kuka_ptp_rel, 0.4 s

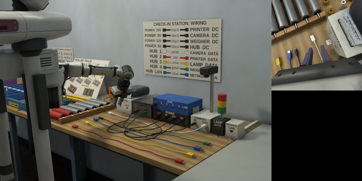R joints -55 98 100 83 -70 -90 -108, 829 253 73, 9 50 -86, 98 -19 0, 27. Torso joints 593. Base. Camera -360 -1030 523, 71 67 -21, 68 -73 -4

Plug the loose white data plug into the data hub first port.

PTP_REL {A1 0.46, A2 -2.34, A3 2.20, A4 -7.77, A5 0.12, A6 0.61, A7 -2.08}
